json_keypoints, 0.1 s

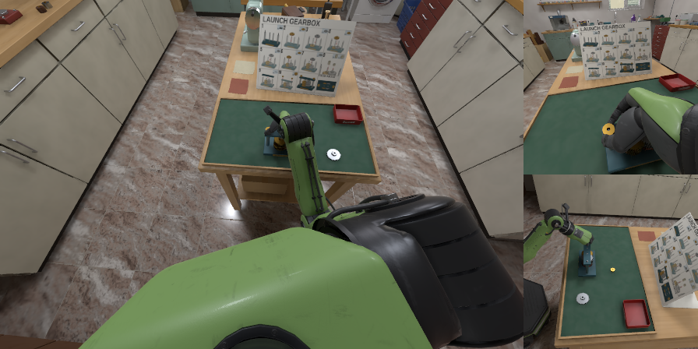R 535 -175 126, 36 44 -82, 67 -73 -10, 9, tips 15 30 124, 15 64 125, 6 44 72, -10 40 63. Base. Camera 111 -19 639, 43 -13 -89, -29 -96 0
{"arm": {"points": [491.7, -228.1, 224.3, 525.0, -164.3, 127.2, 544.4, -185.5, 124.2], "thumb": [15.0, 29.6, 123.7], "index": [15.5, 63.5, 125.2], "middle": [6.1, 43.5, 71.6], "ring": [-9.8, 40.2, 63.1]}, "base": [0.0, 0.0, 0.000]}

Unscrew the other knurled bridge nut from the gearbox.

{"arm": {"points": [503.6, -219.3, 233.0, 527.3, -167.0, 127.1, 542.6, -179.9, 126.0], "thumb": [16.0, 41.6, 120.7], "index": [17.4, 51.0, 121.3], "middle": [6.1, 43.5, 69.4], "ring": [-9.8, 40.2, 60.1]}}
